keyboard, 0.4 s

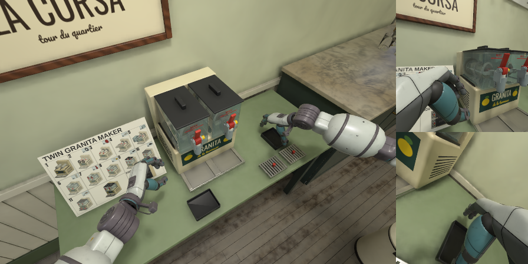R 380 802 681, 12 99 7, -50 0 86, 119, tips 21 -21 149, 30 135 150, 6 136 151. L -159 671 381, 44 72 53, 39 37 -84, 36, tips 22 -29 154, 34 -86 154, 9 -86 155. Base. Camera 869, -2 75 66, 100 2 0

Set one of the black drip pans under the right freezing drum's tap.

R> f4 L> a1 f1
